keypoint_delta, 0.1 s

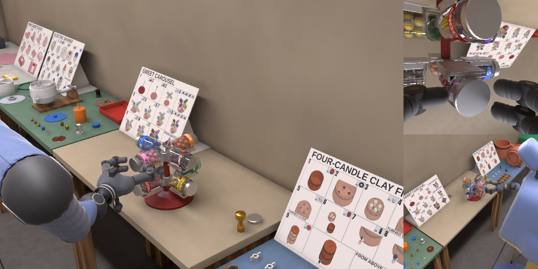R -241 727 1405, 33 3 94, -94 -1 33, 50, tips 0 -37 160, 15 35 161, -15 36 161. Base. Camera 899, -2 41 91, 100 5 0

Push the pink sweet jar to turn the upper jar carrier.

R471500532496501502504501499t500500500i500501500m500501500 B500500500
